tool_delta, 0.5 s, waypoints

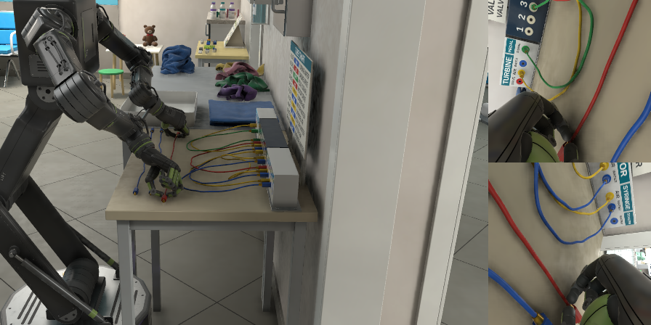R -193 596 1328, 4 83 -56, 100 0 6, 0, tips 17 36 106, 19 54 107, 7 43 64, -10 41 58, -22 41 52. L -223 597 1881, 7 84 53, -99 0 13, 0, tips 18 -36 106, 19 -55 107, 7 -45 63, -10 -43 56, -22 -42 51. Base. Camera 597, 1 34 94, 100 -3 0

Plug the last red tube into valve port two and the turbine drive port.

R507528476484488470500t500503499i500497499m500501502r500501501l501500501 L490486491507491508500t500498499i501503499m500501502r500501502l501501502
